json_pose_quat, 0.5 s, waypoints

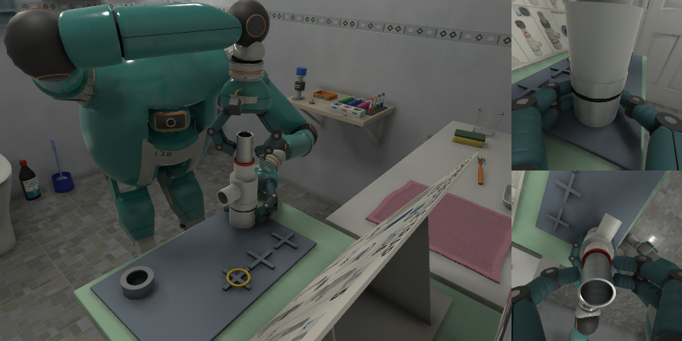R 481 -19 969, 0 1 -100, -73 -68 -1, 36, tips 0 -28 129, 12 25 131, -12 25 131. L 478 -13 832, 53 -82 -20, -84 -54 1, 50, tips 0 34 145, 12 -33 146, -12 -34 146. Camera 966 -380 1254, -69 55 -47, 61 79 4
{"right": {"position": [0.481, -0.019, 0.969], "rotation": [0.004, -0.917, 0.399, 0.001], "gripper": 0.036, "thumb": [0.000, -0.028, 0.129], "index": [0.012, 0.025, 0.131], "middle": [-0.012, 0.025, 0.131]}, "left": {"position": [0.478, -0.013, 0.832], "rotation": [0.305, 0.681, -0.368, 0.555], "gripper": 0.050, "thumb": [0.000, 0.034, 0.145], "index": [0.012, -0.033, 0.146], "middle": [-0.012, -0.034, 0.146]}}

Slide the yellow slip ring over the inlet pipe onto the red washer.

{"right": {"position": [0.526, -0.053, 1.013], "rotation": [0.009, -0.968, 0.252, 0.001], "gripper": 0.042, "thumb": [0.000, -0.030, 0.129], "index": [0.012, 0.029, 0.130], "middle": [-0.012, 0.029, 0.131]}, "left": {"rotation": [0.306, 0.682, -0.367, 0.554], "gripper": 0.036, "thumb": [0.000, 0.000, 0.134], "index": [0.012, -0.006, 0.138], "middle": [-0.012, -0.005, 0.137]}}
